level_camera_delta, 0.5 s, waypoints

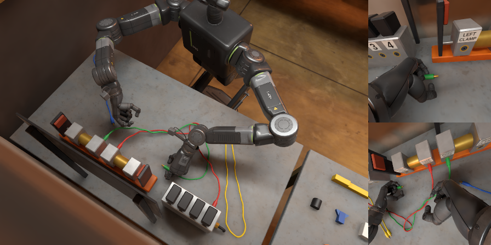R -171 969 483, 82 54 -21, -57 71 -42, 15, tips 18 26 106, 17 68 108, 6 43 74, -10 40 66, -21 39 60. L -48 1095 321, -46 88 9, 21 1 98, 15, tips 17 -26 107, 17 -68 108, 6 -43 74, -10 -40 66, -21 -39 60. Base. Camera 1943, 2 90 44, 100 -2 0

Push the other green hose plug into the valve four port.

R500500500500500500501t500500500i500500500m500500500r500500500l500500500 L507501507500525501501t500500500i500500500m500499500r501500500l500500500 B500500500
